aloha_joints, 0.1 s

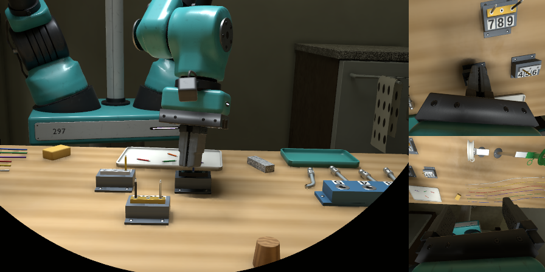R joints -8 27 82 -21 75 14, 643 -309 1145, 0 0 -100, 0 -100 0, 94. L joints -17 53 89 -30 32 6, 732 51 873, 21 -13 -97, -55 -84 -1, 2. Camera 1346 -107 1067, -93 27 -24, 27 96 3
[-0.298, 0.930, 1.561, -0.517, 0.562, 0.110, 0.02, -0.135, 0.470, 1.436, -0.360, 1.302, 0.243, 1.00]

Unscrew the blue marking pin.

[-0.302, 0.926, 1.602, -0.689, 0.553, 0.557, 0.00, -0.135, 0.470, 1.436, -0.360, 1.302, 0.243, 1.00]
